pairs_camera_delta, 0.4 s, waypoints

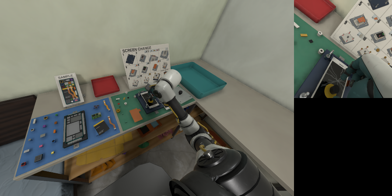R 29 -13 628, -7 68 73, -46 -67 58, 22, tips 15 21 124, 15 72 125, 6 43 74, -10 40 66, -21 39 60. Base. Head -32 40. Camera 522, 7 -68 -73

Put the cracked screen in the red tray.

position x=-1 y=+13 z=+15 rotation rx=-0.2 ry=-0.6 rz=-0.5 grip=+1 thumb thumb_x=+0 thumb_y=-1 thumb_z=+1 index index_x=+0 index_y=+0 index_z=+0 middle middle_x=+1 middle_y=+0 middle_z=-1 ring ring_x=+0 ring_y=+0 ring_z=+0 little little_x=+0 little_y=+0 little_z=+0 | base forward=+0 left=+0 turn_left=+0.0 | head pan=+0.2 tilt=+0.0
